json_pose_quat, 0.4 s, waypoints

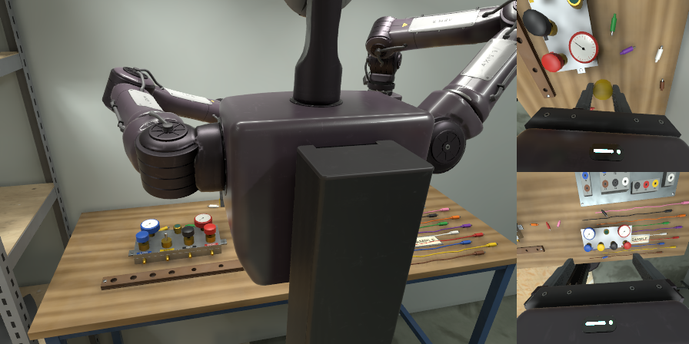R 405 -315 344, 0 0 -100, 0 -100 0, 110. L 524 97 120, 1 0 -100, 97 -23 1, 34. Base. Camera -454 194 673, 89 -19 -42, -20 -98 1
{"right": {"position": [0.405, -0.315, 0.344], "rotation": [0.002, -1.000, 0.000, 0.001], "gripper": 0.110}, "left": {"position": [0.524, 0.097, 0.120], "rotation": [0.004, 0.784, 0.621, 0.002], "gripper": 0.034}, "base": [0.000, 0.000, 0.000]}

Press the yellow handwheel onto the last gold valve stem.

{"right": {"position": [0.405, -0.314, 0.344], "rotation": [0.001, -1.000, 0.000, 0.001]}, "left": {"position": [0.443, 0.240, 0.141], "rotation": [0.003, 0.789, 0.615, 0.000], "gripper": 0.023}}
